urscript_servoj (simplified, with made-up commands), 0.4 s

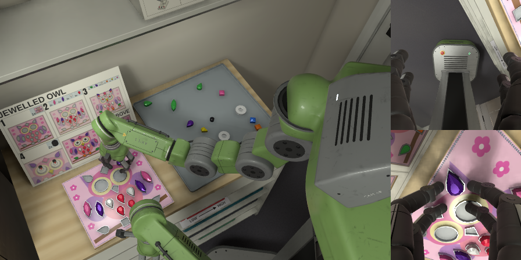R joints 12 19 25 55 138 122 -41, 573 -303 28, 0 0 -100, -97 23 0, 31, tips 18 -23 147, 18 23 147, -18 22 146, -18 -22 146. L joints -32 -34 88 56 124 142 -114, 389 6 135, 0 0 -100, 0 -100 0, 126, tips 18 74 147, 18 -74 147, -18 -74 147, -18 74 147. Torso joints 741. Base. Camera 291 284 1224, 2 -54 -84, -99 -11 5
right: servoj([0.2104, 0.3238, 0.4368, 0.9586, 2.4066, 2.1310, -0.7117])
right: rq_move(193)
right: set_thumb([0.018, -0.023, 0.147])
right: set_index([0.018, 0.023, 0.147])
right: set_middle([-0.018, 0.022, 0.146])
right: set_ring([-0.018, -0.022, 0.146])
left: servoj([-0.5573, -0.5952, 1.5285, 0.9859, 2.1711, 2.4812, -1.9833])
left: rq_move(0)
left: set_thumb([0.018, 0.074, 0.147])
left: set_index([0.018, -0.074, 0.147])
left: set_middle([-0.018, -0.074, 0.147])
left: set_ring([-0.018, 0.074, 0.147])
set_torso([0.741])
set_base([0.000, 0.000, 0.0000])

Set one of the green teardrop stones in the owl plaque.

right: servoj([0.2206, 0.2935, 0.4987, 0.9784, 2.3568, 2.2150, -0.7805])
right: rq_move(192)
right: set_index([0.018, 0.024, 0.147])
right: set_middle([-0.018, 0.023, 0.147])
right: set_ring([-0.018, -0.023, 0.146])
set_base([0.000, 0.000, 0.0002])
